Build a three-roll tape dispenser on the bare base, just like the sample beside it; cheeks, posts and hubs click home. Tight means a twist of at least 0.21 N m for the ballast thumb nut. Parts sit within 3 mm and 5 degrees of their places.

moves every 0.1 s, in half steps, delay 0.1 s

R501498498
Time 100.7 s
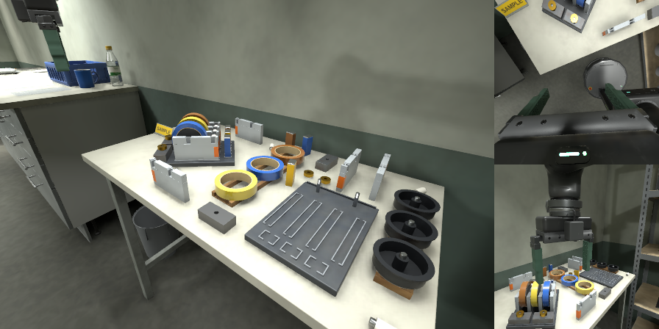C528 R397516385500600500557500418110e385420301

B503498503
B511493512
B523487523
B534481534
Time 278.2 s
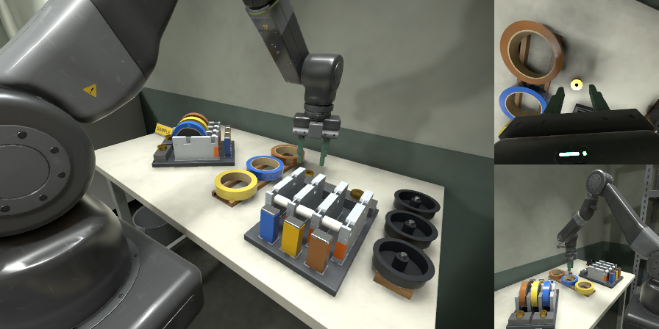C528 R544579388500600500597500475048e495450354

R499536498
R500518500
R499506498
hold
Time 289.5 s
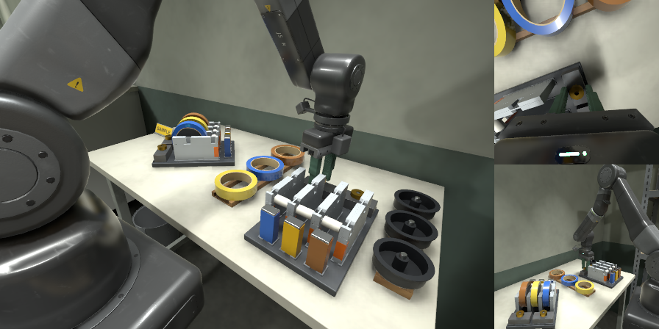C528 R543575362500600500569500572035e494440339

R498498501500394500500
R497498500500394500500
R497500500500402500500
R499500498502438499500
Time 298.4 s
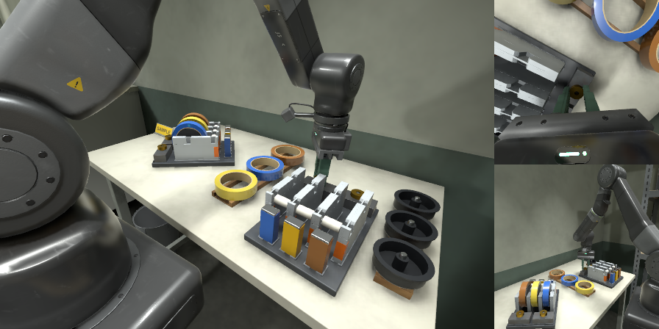C528 R543575362500600500530500595025e494440339

R499498498500606500500
R499498498500606500500
R499498498500606500500
R498498497500606500500
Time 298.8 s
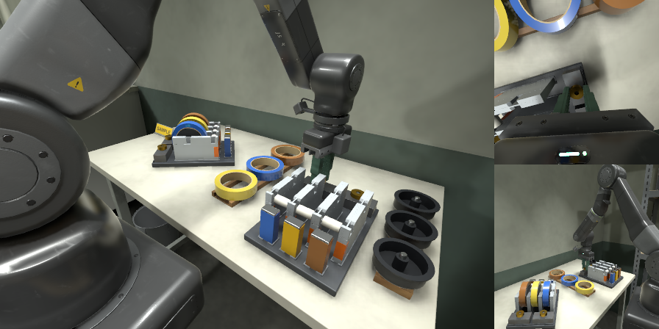C528 R543575362500600500589500546025e494440339

R498498497500606500500
R498498497500606500500
R498498497500606500500
R498498497500606500500
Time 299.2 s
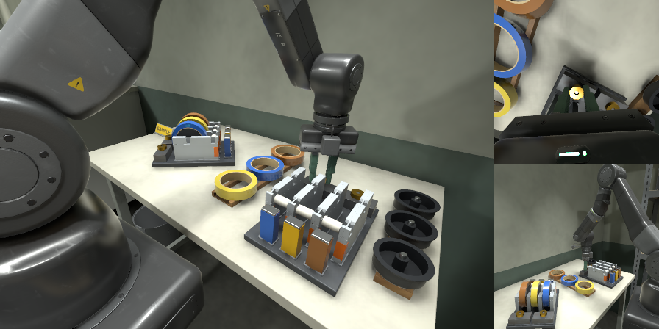C528 R543575362500600500595500470025e494440339

R498498497500606500500
R498498497501606502500
R498498497501606502500
R496498498500606500500
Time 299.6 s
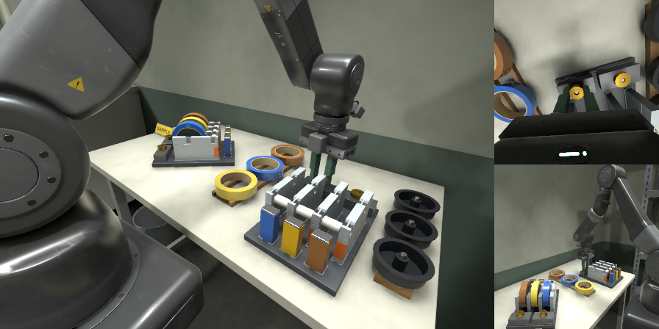C528 R543575362500600500546500411025e494440339

R496498498500606500500
R496498498501606502500
R496498498501606502500
R496498498500606500500
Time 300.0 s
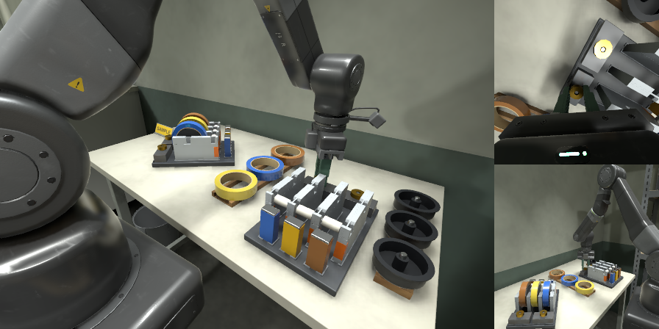C528 R543575362500600500470500405025e494440339

R496498498500606500500
R497498500500606500500
R497498500502606499500
R497498500502606499500
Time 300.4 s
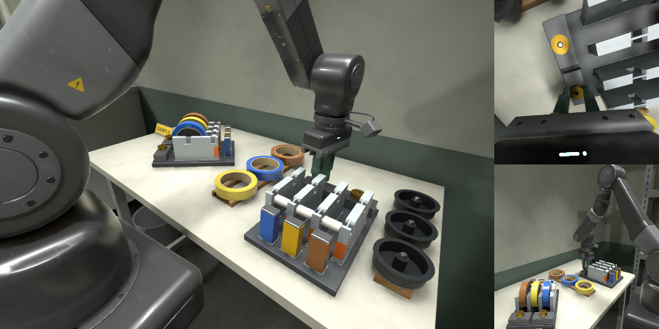C528 R543575362500600500411500454025e494441339

R497498500500606500500
R497498500500606500500
R497498500502606499500
R497498500500598500510
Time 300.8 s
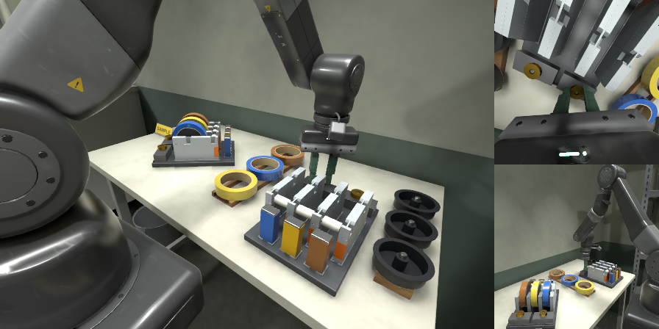C528 R543575362500600500405500530025e494440339

R497496500500562500500
R499496498500524500500
hold
R498498501502492499500
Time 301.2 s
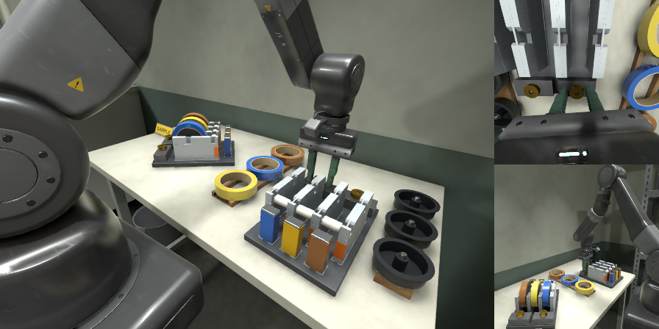C528 R543575362500600500417500556035e494440339

R498500501502456499500
R499500498500416500500
R499498498500398500500
R499498498500394500500
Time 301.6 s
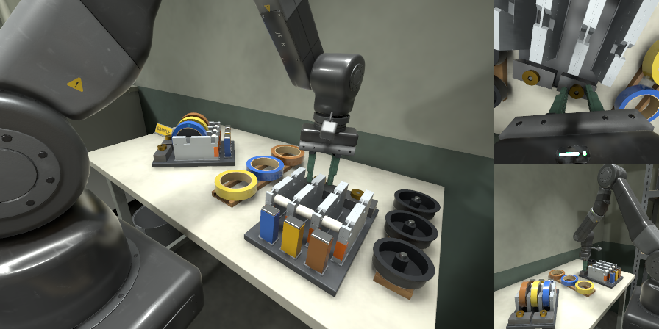C528 R543575362500600500400500508035e494440339

R497498500500394500500
R497498500500394500500
R499498498500394500500
R499500498502394499500
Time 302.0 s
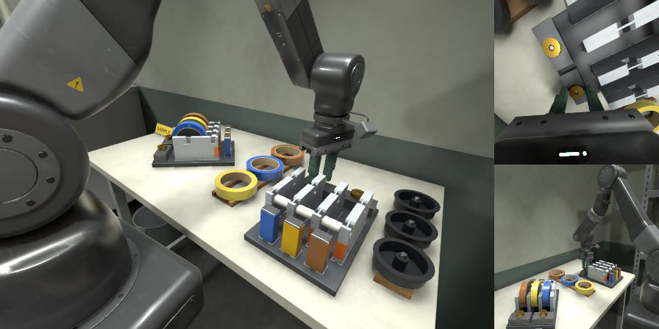C528 R543575362500600500424500435035e494440339

R499500498502394499500
R497498500500394500500
R497498500499394498500
R499498498499394498500
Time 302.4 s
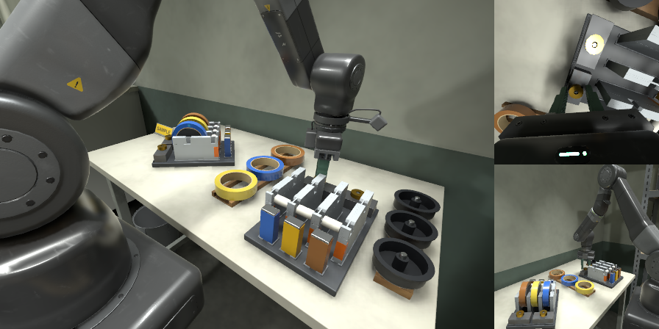C528 R543575362500600500492500400035e494440339

R499498498500394500500
R500498500500394500500
R498500501500394500500
R497498500500394500500
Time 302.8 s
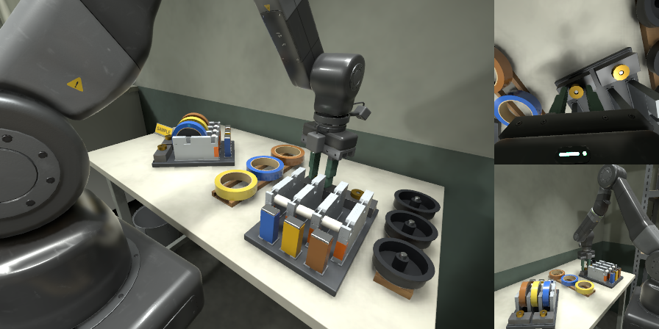C528 R543575362500600500565500424035e494440339

R499498498500396500500
R499498498500396500500
R499500498500394500500
R497500500500394500500
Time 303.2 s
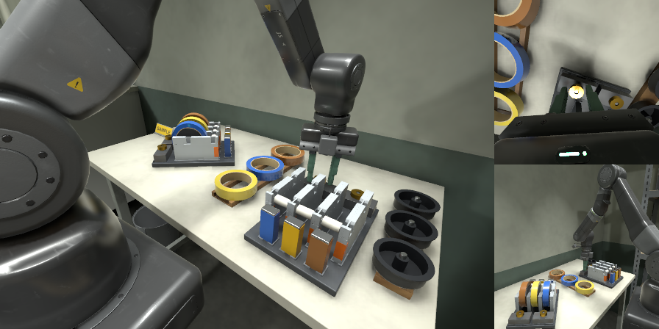C528 R543575362500600500600500492035e494440339

R497498500502394499500
R497498500502394499500
R499498498499394498500
R499498498499400498500
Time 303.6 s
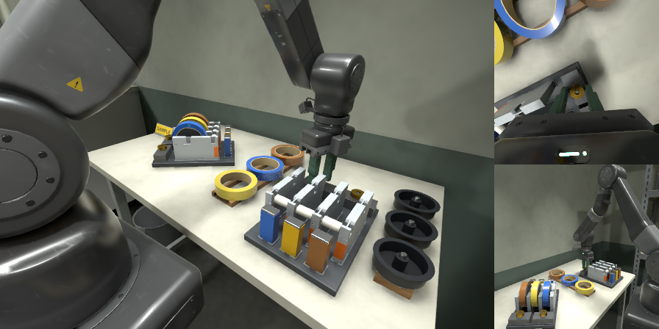C528 R543575362500600500576500565035e494440339

R499498498500438500500
R499498498500478500500
hold
R497500500500500500465
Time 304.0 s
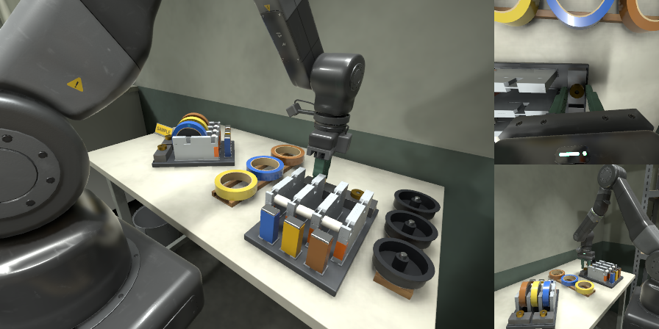C528 R543575362500600500555500583035e494440339

hold
hold
hold
hold
hold
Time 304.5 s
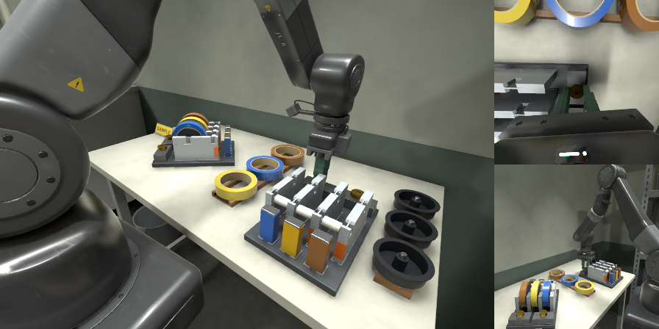C528 R543575362500600500555500583025e494440339

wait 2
R499498498500544500500
R499498498500588500500
R499498498500604500500
R499498498500606500500
